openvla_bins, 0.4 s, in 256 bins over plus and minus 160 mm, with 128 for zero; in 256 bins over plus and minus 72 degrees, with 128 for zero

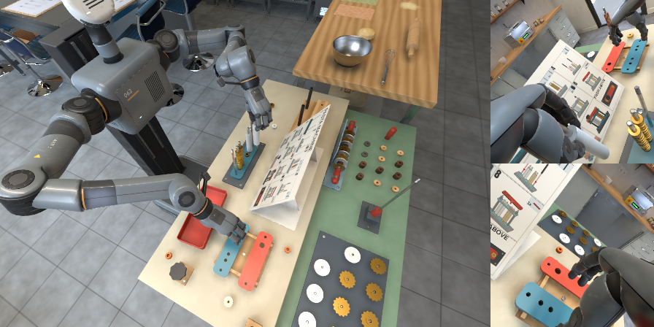R -54 209 729, 4 54 84, 89 36 -27, 70, tips 17 3 124, 28 90 125, 6 90 124, -16 90 121. L 41 -146 813, 5 53 85, -53 -71 47, 17, tips 17 -30 123, 25 -64 125, 6 -63 125, -14 -58 121. Base. Camera 857, -5 -53 -85

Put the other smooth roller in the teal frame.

128 128 128 128 128 128 186 128 128 128 128 128 128 128 128 128 128 128 128 98 150 170 127 132 134 5 128 128 128 128 128 128 128 128 128 128 128 128 128 128 128
